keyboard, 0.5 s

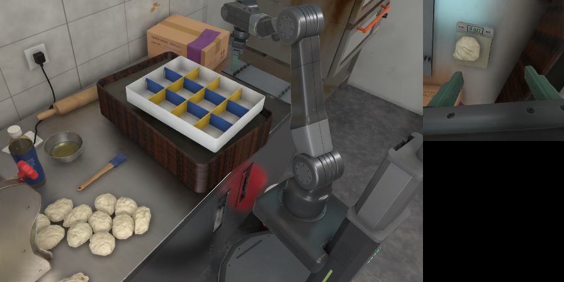R 166 757 1265, -4 100 0, -27 -1 -96, 91. Base. Camera 1766, 6 69 72, 100 -8 0

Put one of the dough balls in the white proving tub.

> d8 f84 w64 k1 e32 l2
